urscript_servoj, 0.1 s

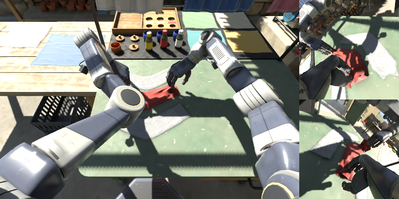R joints 16 70 -57 30 88 -96 -102, 584 -142 847, 0 0 -100, -37 93 0, 44, tips 15 17 124, 21 76 126, 4 76 125, -13 77 121, -28 79 109. L joints -27 69 70 59 -36 -114 -124, 545 134 873, 2 9 -100, 22 97 10, 0, tips 14 -38 125, 22 -53 126, 3 -54 126, -13 -47 122, -28 -49 109. Torso joints 550. Base. Head 0 55. Camera 107 -1 1400, 57 0 -82, 0 -100 0
servoj([0.2801, 1.2191, -0.9953, 0.5231, 1.5409, -1.6706, -1.7818]) # right
rq_move(138) # right
set_thumb([0.015, 0.017, 0.124]) # right
set_index([0.021, 0.076, 0.126]) # right
set_middle([0.004, 0.076, 0.125]) # right
set_ring([-0.013, 0.077, 0.121]) # right
set_little([-0.028, 0.079, 0.109]) # right
servoj([-0.4650, 1.2024, 1.2225, 1.0338, -0.6228, -1.9906, -2.1572]) # left
rq_move(255) # left
set_thumb([0.014, -0.038, 0.125]) # left
set_index([0.022, -0.053, 0.126]) # left
set_middle([0.003, -0.054, 0.126]) # left
set_ring([-0.013, -0.047, 0.122]) # left
set_little([-0.028, -0.049, 0.109]) # left
set_torso([0.550])
set_base([0.000, 0.000, 0.0000])
set_head([0.0002, 0.9577])

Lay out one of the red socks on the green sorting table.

rq_move(139) # right
set_thumb([0.015, 0.018, 0.125]) # right
servoj([-0.5320, 1.1881, 1.1968, 1.0783, -0.6411, -1.9718, -2.1148]) # left
set_thumb([0.020, -0.076, 0.105]) # left
set_index([0.019, -0.032, 0.116]) # left
set_middle([0.005, -0.044, 0.121]) # left
set_base([0.000, 0.000, 0.0001])
